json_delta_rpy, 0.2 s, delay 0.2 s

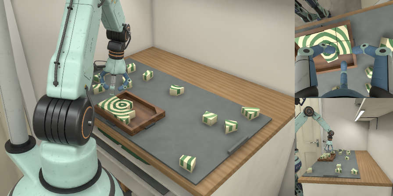R 352 303 966, -18 4 -98, 67 74 -10, 45, tips 0 -31 133, 26 15 132, -27 15 132. Base. Camera -275 -591 1592, 58 63 -52, 73 -69 -3

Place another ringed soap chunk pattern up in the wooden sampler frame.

{"arm": {"position": {"x": 13.9, "y": -23.5, "z": -0.8}, "rotation": {"roll": -0.9, "pitch": -0.4, "yaw": -4.7}, "grip": 0.38}}
